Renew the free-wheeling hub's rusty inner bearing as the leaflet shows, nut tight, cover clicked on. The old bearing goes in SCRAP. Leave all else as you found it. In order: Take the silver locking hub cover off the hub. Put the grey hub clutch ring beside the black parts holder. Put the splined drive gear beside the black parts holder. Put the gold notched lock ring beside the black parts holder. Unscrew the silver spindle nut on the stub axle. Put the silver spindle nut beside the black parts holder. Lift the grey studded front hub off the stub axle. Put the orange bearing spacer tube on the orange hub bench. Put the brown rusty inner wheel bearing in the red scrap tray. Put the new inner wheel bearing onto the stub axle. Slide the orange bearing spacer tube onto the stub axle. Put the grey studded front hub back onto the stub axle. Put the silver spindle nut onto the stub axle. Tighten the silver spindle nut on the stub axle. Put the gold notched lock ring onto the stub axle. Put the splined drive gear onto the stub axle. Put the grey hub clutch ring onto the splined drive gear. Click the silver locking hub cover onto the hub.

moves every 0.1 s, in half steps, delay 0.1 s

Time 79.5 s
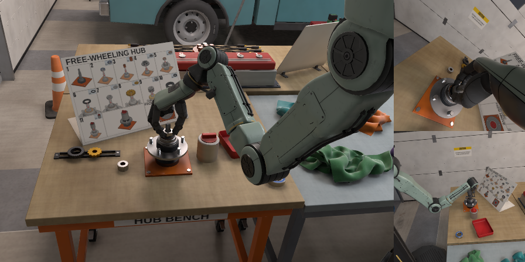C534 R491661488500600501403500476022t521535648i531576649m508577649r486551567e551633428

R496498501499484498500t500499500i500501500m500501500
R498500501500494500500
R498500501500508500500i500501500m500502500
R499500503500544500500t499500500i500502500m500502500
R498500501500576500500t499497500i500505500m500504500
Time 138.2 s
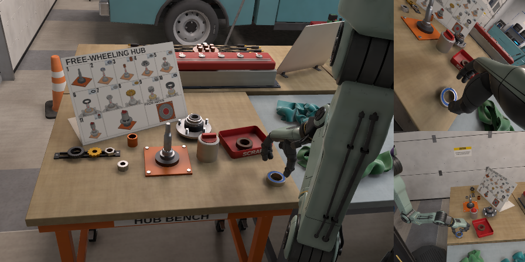C534 R579679471500600500452499588070t520511649i531601650m508601650r486549580e569649370

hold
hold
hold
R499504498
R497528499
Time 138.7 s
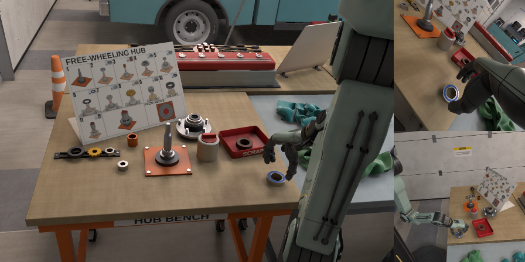C534 R579679471500600500452500588070t520511649i531601650m508601650r486549580e570649371

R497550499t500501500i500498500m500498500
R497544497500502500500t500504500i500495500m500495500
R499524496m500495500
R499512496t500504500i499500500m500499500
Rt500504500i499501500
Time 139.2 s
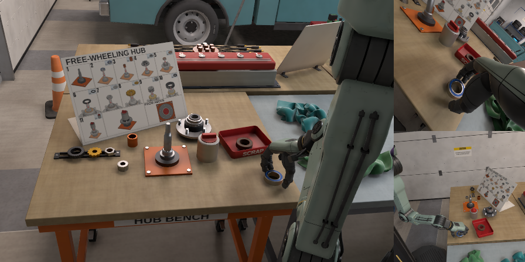C534 R578688471500600500453500588065t520514649i531599650m508597650r486549580e569648368

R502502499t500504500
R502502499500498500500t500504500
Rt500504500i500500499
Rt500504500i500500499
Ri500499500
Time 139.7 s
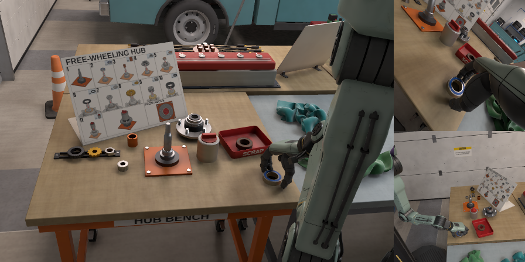C534 R578688471500600500452500588062t520519649i531603650m508598650r486549580e568648368

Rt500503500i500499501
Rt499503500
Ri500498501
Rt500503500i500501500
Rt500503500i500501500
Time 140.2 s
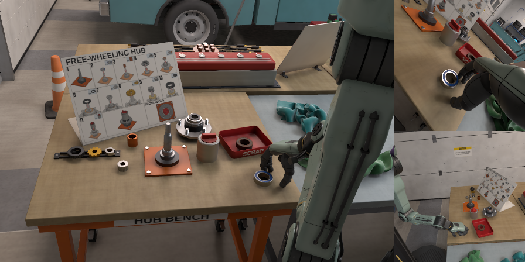C534 R578688471500600500452500588057t519525649i531604650m508598650r486549580e569648368

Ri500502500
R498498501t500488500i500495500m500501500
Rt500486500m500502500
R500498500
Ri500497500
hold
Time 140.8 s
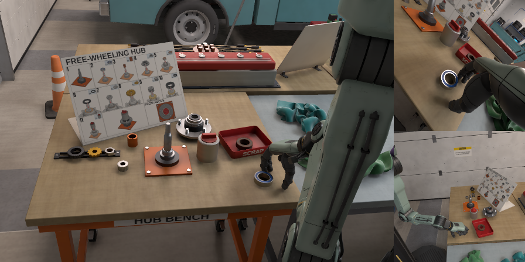C534 R578688471500600500452500588068t519513649i531600650m508600650r486549580e569648368

hold
R500478500t500499500m500501500
R498458501i500500499
R487448499
R471452498i500501500
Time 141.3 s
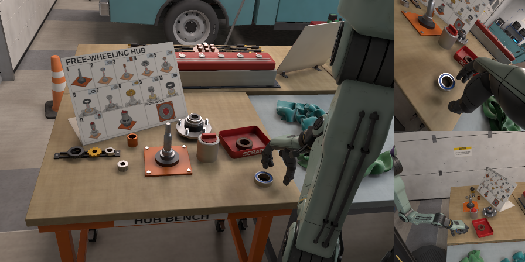C534 R577681471500600500452500588069t519512649i531599650m508601650r486549580e569649369

R457478499
R451506500
R468512499
hold
hold
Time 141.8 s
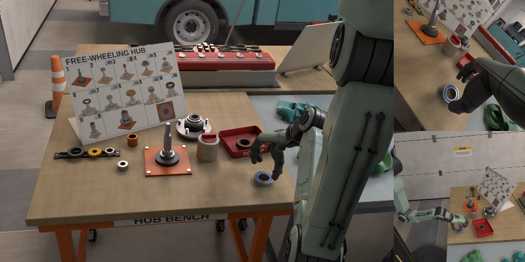C534 R568679471500600500452500588070t519512649i531600650m508601650r486549580e570648367

hold
R499500498
hold
R499508498
R500524494
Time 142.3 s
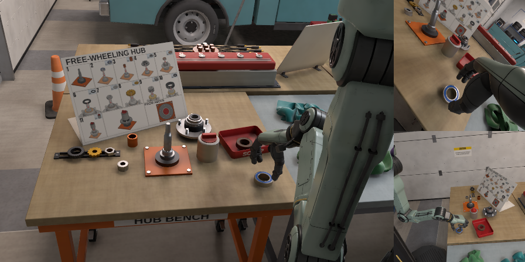C534 R568679470500600500452500588070t519512649i531600650m508601650r486549580e570648366

R500534494
R499532496
R500524500t500503500i500497500m500496500
R500518500500502500500t500504500i500495500m500495500
R500514500m500495500
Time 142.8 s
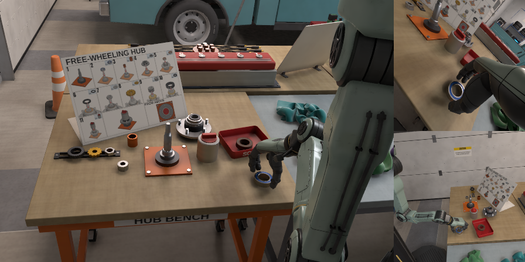C534 R568687469500600500453500588065t519514649i531598650m508598650r486549580e569648363

R500508500t500504500i500495500m500495500
Rt500504500i500495500m500494500
Ri500495500m500494500
R500500500500498500500t500504500i500495500m500498500
Rt500500499i500499500
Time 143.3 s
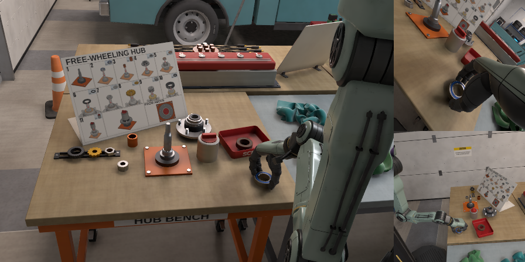C534 R568688470500600500452500588055t520517649i531591650m508591650r486549580e569648363

Rt500507499i500497500m500496499r500500499
Rt501513498i499495499m500493498r500500496
Rt501518498i499492499m500491498
R500498500r500500496
R500492500t501518498i499491499m500491498r500500497
R498474501r500500497
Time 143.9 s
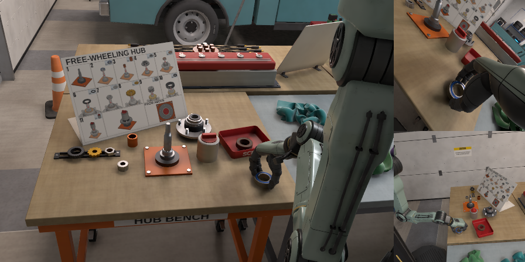C534 R568688469500600500452500588052t520519649i531591650m508591650r486549575e569648363

R493446503r500501497
R474428506r500501497
R451424512
R432430517r500501497
R422438521500500500500
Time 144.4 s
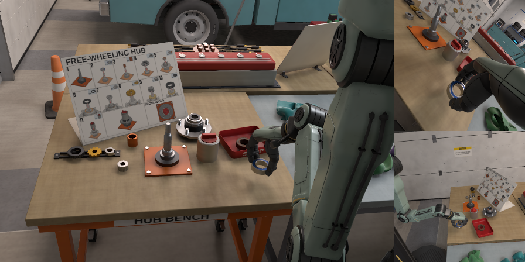C534 R562674471500600500452500588052t520519649i531590650m508590650r486550571e571648367

R417446523
R412450523r500501498
R410454522
R409460524
R409464524
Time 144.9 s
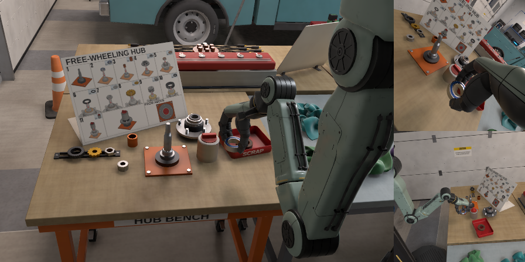C534 R536658477501600500452500588052t520519649i531590650m508590650r486551568e570649386

R407466525
R404468524
R404470524
R406474523
R404480524
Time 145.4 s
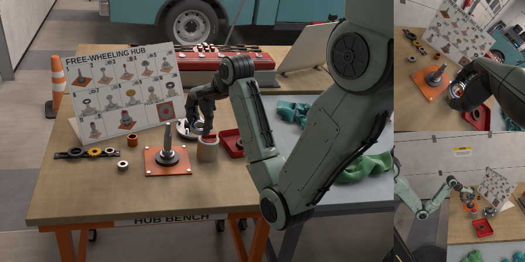C534 R512650484501600500452501588052t520519649i531590650m508590650r486552567e561646400

R412488523
R428500519
R453506512
R481504505
hold
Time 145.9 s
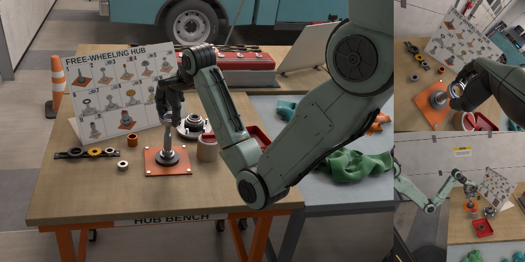C534 R490649489501600500452501588052t520519649i531590650m508590650r486552567e550642409

hold
hold
hold
hold
hold
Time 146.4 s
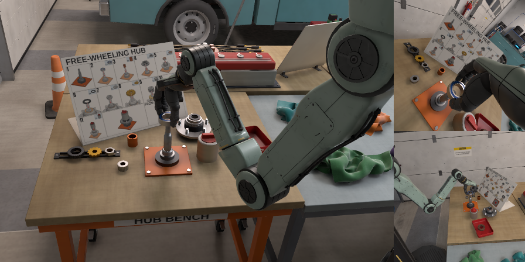C534 R490649489500600500452500588052t520519649i531590650m508590650r486552567e550642409

hold
R503510501
R502522499
R502536499
R500548500
R500560500
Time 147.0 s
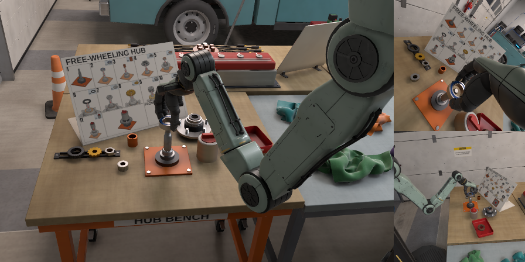C534 R490655489500600500452500588052t520519649i531590650m508590650r486552567e552643406

R499568498
R500570500t500517497i499491498
R502570499
R502560499
R500546500
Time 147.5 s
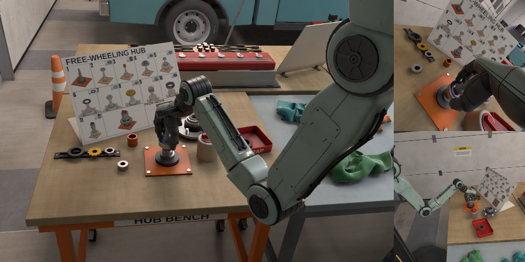C534 R490674489501600499452501588052t519519649i531590650m508590650r486552567e557646399

R500528500
R502514499
hold
hold
Rt500509499i500496499m500495499
Rt500499500i500499500m500499500
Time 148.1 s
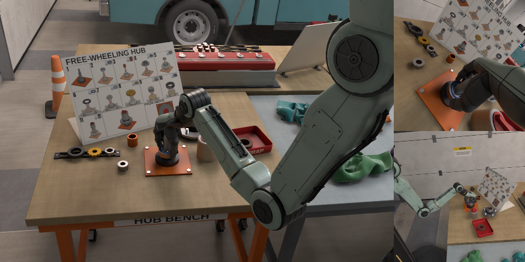C534 R490680489500600500452500588055t520517649i531591650m508591650r486552567e558646398

Ri500501500m500501500
R500500500t500499500
Ri500501500m500501500
Rt500499500i500501500m500501500
Rt500496500i500506500m500506500r500500501
R500498500t500493500i499508500m500509500r500498505
R500476500t500495500m500507500r500497508
R499446498t500499500r500497508
R499420498i500501500r500499507
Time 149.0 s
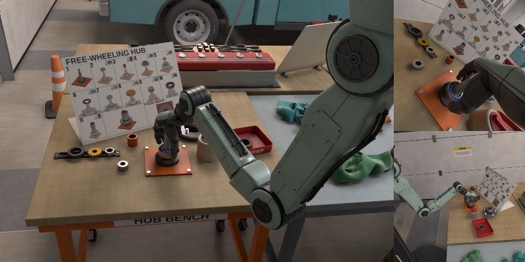C534 R490674489500600500452500588070t519511649i530599650m508600650r486548575e557646399

R500404500
R501400502r500500503
R499402503t500502500i500499500m500498500
R485424510498504501500t500505500i500495500m500495500
R467454519500508500500t500508500i500492500m500492500
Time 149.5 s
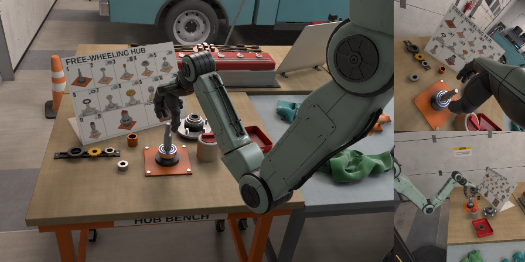C534 R490650489499600501453499588067t519513649i530599650m508599650r486548579e552643407

R450498532499512498500t500510500i500495500m500494500
R435536542499518498500t500504500i500495500m500494500
R432558545500524500500t500503500i500496500m500496500
R433566543501524502500t500499500i500499500m500499500
R436570539503524501500t500506499i500497500m500497499r500500499
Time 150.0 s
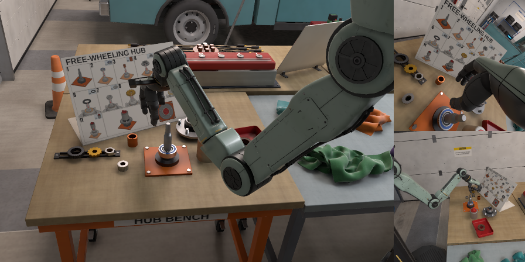C534 R474656499500600499468501595049t520521649i530590650m508590650r486548580e541637415

R440570538503522501500t500501500i500499500m500499500r501500500
R443566535503518501500t500503500i500498500m500497500
R452560531503514501500t500499500m500501500r500500501
R470538518
R490514506m500501500
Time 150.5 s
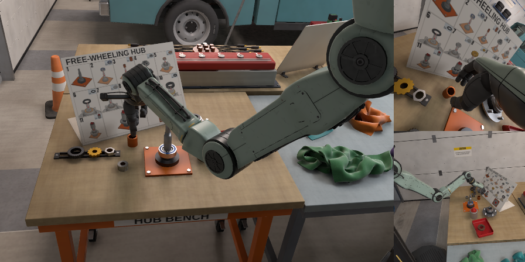C534 R459674509501600499484501599045t520524648i530589650m508588650r487548580e530629420

hold
R502500499501502502500
hold
hold
R500518500
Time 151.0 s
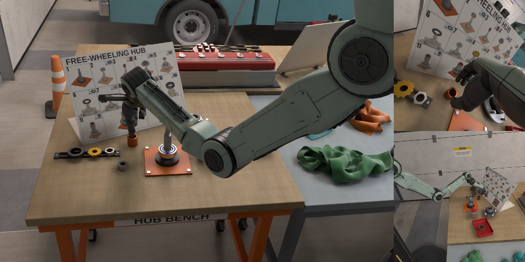C534 R459675509500600500485500599046t520523648i530588650m508589650r486548580e529629421

R500536500
R500546500
R500544500t500501500i500498500m500498500
R500534500t500504500i500495500m500495500
R500520500502502499500m500495500
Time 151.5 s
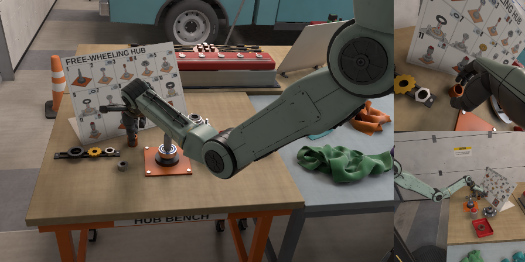C534 R459685509500600499485501599043t520524648i530586650m508587650r486548580e529629420

R500510500t500504500i500495500m500495500
Rt500503500i500495500m500495500
R500502500t500503500i500495500m500495500
R500502500500498500500t500503500i500495500m500495500
Rt500503500i500495500m500499500
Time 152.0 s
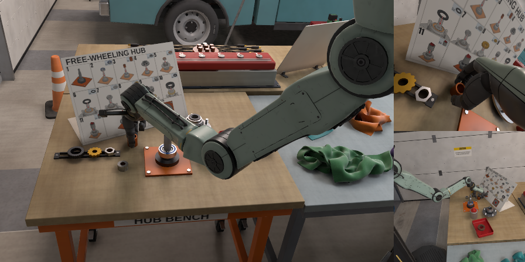C534 R458687509500600500486500599031t520529648i530579650m508579650r486548580e529629420

Rt500499500i500495500
Rt500503499i500499499m500498499r500500499
Rt500508499i500498499m500495499r500500497
Rt500507499i500499499m500496499r500500496
R500494500
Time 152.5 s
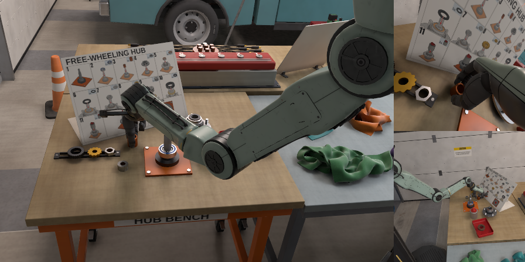C534 R459687509500600500485500599028t520530648i531577650m509578650r486548577e529629420

R500486500t500506499i499497500r500500496
R502460499t501508498i499497499m499496498
R505434496r500500497
R514416491t501509498i499496499m500495498r500501497
R524410484t501510498r500501497
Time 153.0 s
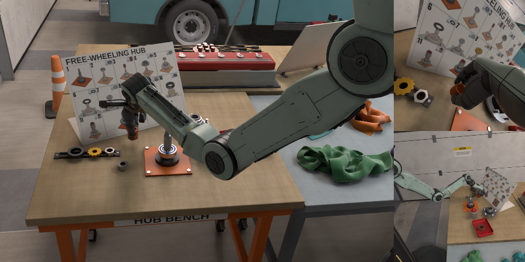C534 R460674508500600501485499599028t520531648i530577650m508578650r486548573e530630419

R538412477t500511498i499495499m500494498r500501497
R551420470t500512498i500494498m500493498r500501497
R559428463
R565436458r500501498
R571446456
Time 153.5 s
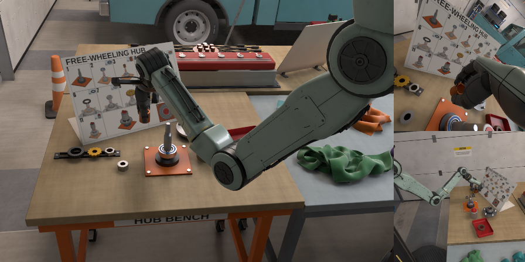C534 R474653499499600501485499599027t520531649i531576649m509578650r486550568e537635415

R575456454t501512497r500502499
R569466457
R557476465497500499500
R533486479
R510496494
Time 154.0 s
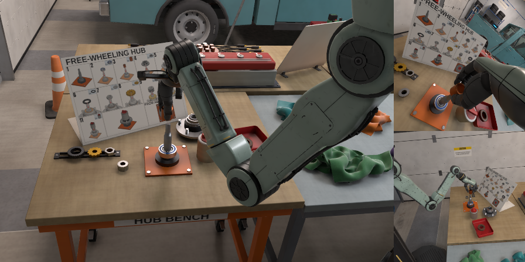C534 R490644489499600501485499599027t520531648i531576649m509578650r486552567e545640409

hold
hold
R502520499
R502542499
R500558500
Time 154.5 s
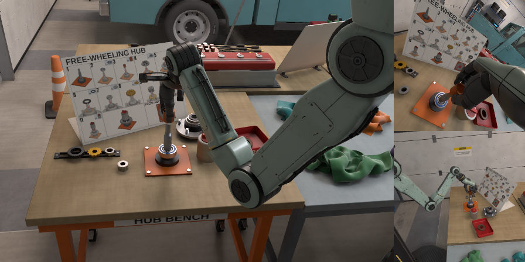C534 R490649489500600500485500599027t520531648i531576649m509578650r486552567e546641408

R500568500500500500500
R500576500
R500576500
R502568499
R502556499
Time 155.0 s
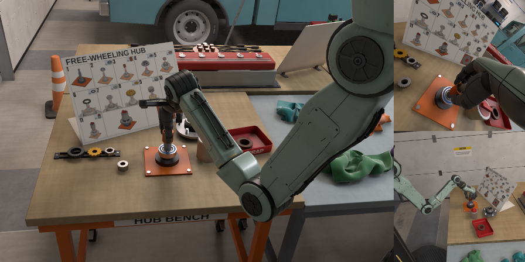C534 R490669489500600499485501599027t520531648i531576649m509577650r486552567e552644401

R503536501
R503514501
R503504501
Rt501513497
hold
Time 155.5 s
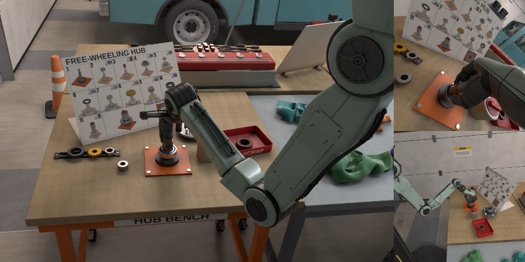C534 R490674489500600500485500599027t520530648i531576649m509577650r486552567e553645399

hold
R500500500t500507499i499498500m500497499
R500498500t499500500i500501500m500500501
Rt500499500m500501500
hold
Rt500499500i500501500m500501500
Rm500502500
Rt500495500i500506500m500506500r500500501
R500498500t499499500i500503500m500503500r500498504
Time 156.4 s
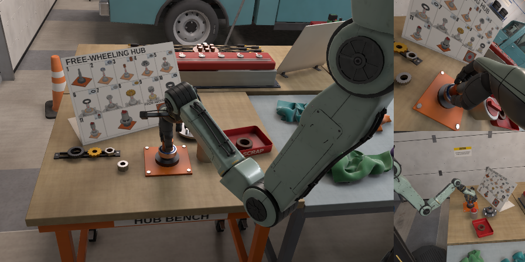C534 R490674489500600500485500599033t520527649i531579649m509580650r486552568e553645400

R500480500t500497500i500506500m500505500r500498505
R499456498t499496500i500507501m500506500r500499506
R500434500t500492500i500510501m500510500r500499506
R500420500t500490500i499511500m500511500r500499506
R500416500t500489500i499512500m500511500r500498505
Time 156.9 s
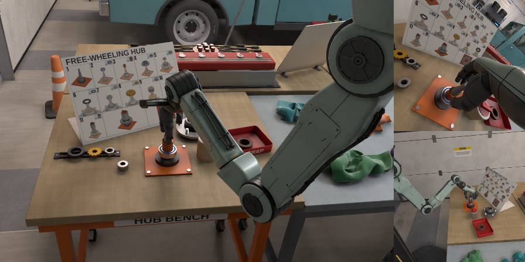C534 R490660489500600500485500599054t520519649i531591650m509592650r486549576e550643403

R501422504t500489500i500511500m500511500r500499503
R512444525t500493500i500508500
R526470552t500497500
R537502576
R544526588500498500500
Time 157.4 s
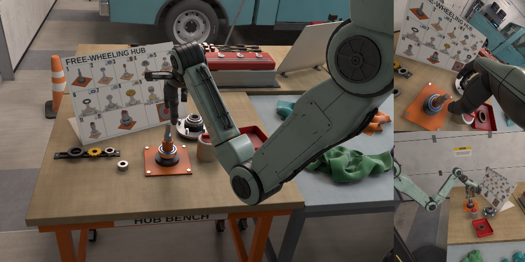C534 R494648497500600500485500599075t520509649i531603650m509603650r486548579e546640411

R547538589
R546542587
R544546586
R543548584503498501500
R541546579
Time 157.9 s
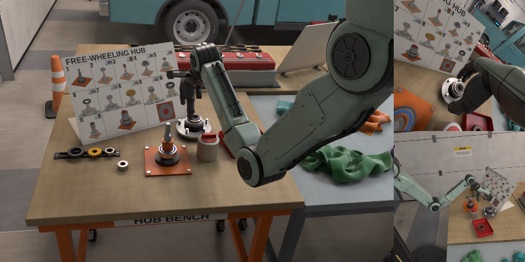C534 R508660524500600499483501599075t520509649i531603650m509603650r486548579e551636424

R535542568
R519526540
R507508512
R500500500
R499500498502500499500
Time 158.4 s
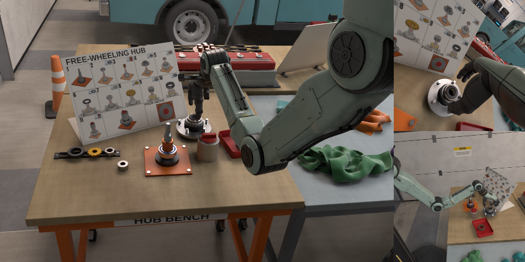C534 R513666534500600500483500599075t520509649i531603650m509603650r486548579e553634428

hold
R498500501
hold
R496498500
hold
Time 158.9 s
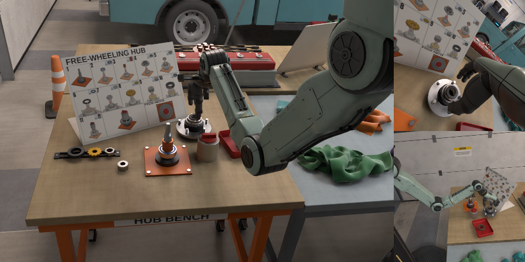C534 R512666534500600500483500599075t520509649i531603650m509603650r486548579e553634428

R500500500
hold
hold
R500526500
R498552501
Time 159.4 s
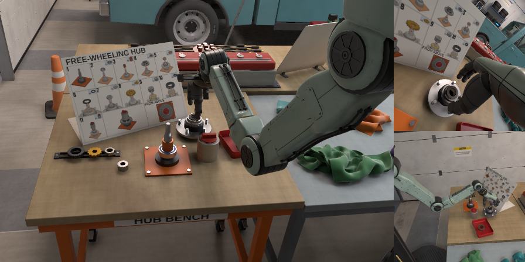C534 R512668534500600500483500599075t520509649i531603650m509603650r486548579e553634428

R498562501
R499560503t500502500i500498500m500498500
R500544500t500506500i500495500m500495500
R500524500502502499500t500509500i500492500m500491500
R499514498500502500500t500511500i500490500m500501500
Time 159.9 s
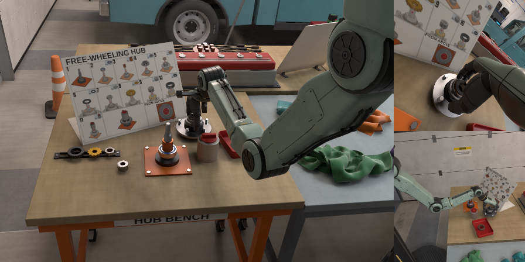C534 R512681534500600501484499599067t520513649i531599650m508598650r486548579e553635426

R497510497t500507500i500497500m500497500
Rt502525497i499489499m500488498r500500497
R496508500t504541490i498480497m500480495r500500496
Rt505547487i498477496m500477494
R496508501t505548487i498476496m500476494r500500497
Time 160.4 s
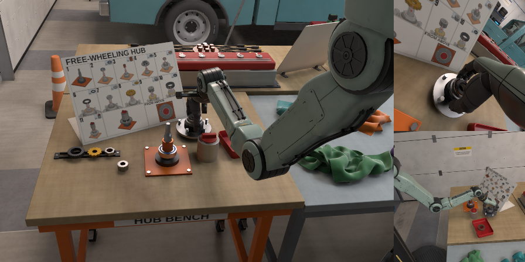C534 R512681534500600501485499599063t519515649i531597650m508597649r486548576e553635426

Rr500500497
R496506501500498500500i498476496r500500497
Rr500501497
R496508501498498501500r500501497
hold
Rr500501497
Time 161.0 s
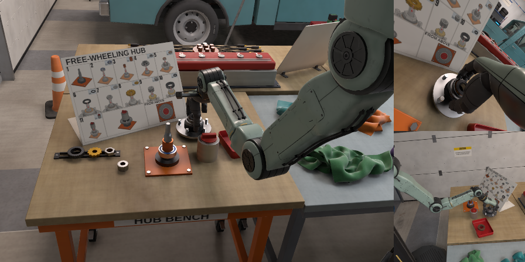C534 R512681534500600500484500599063t519515649i531597650m508597649r486549571e553635426

R497506499
R497502499
R498498501r500502499
R498492501
R498486501
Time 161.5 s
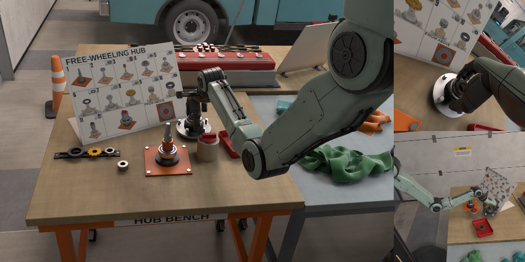C534 R512681534500600500484500599063t519515649i531597650m508597649r486551568e553635426

R498480501
R498472501
R499458503
R500446500
R498422494
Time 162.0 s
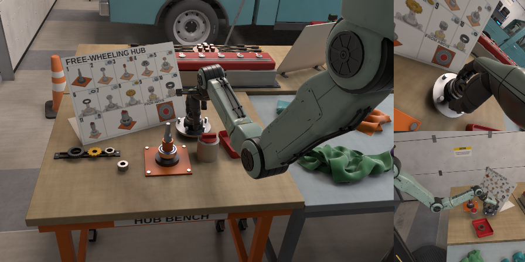C534 R512677535500600500483500599063t520515649i531597650m508597650r486552568e553635427

R495410487
R488404475
R481408456
R472414442
R468424433
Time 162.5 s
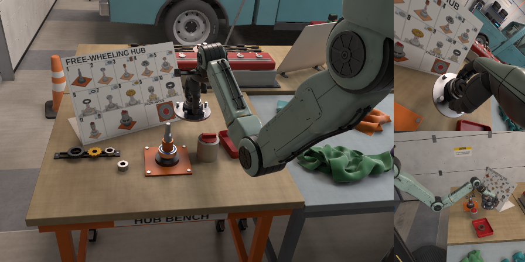C534 R508656527500600500483500599063t520515649i531597650m508597650r486552568e550634426

R465436426
R464444422
R462452418
R462456416
R462464416
